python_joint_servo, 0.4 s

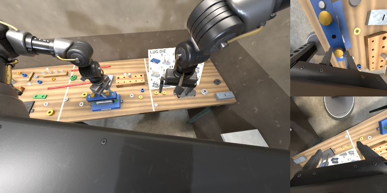R joints 122 12 -112 131 -59 14 -152, 374 -96 298, 0 0 -100, 0 100 0, 110. L joints 96 45 -116 125 -68 -8 59, 410 289 145, -1 -3 -100, 95 -30 0, 37. Torso joints 867. Base. Camera 115 8 694, 48 6 -88, 12 -99 0
right.servo_j([2.127, 0.202, -1.954, 2.290, -1.022, 0.248, -2.661])
right.gripper.move(0.110)
left.servo_j([1.667, 0.786, -2.029, 2.173, -1.178, -0.141, 1.036])
left.gripper.move(0.037)
torso.move(0.867)
base.move(0.000, 0.000, 0.000)

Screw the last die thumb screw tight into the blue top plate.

right.servo_j([2.126, 0.200, -1.954, 2.289, -1.022, 0.247, -2.660])
left.servo_j([1.663, 0.785, -2.026, 2.176, -1.181, -0.152, 1.272])
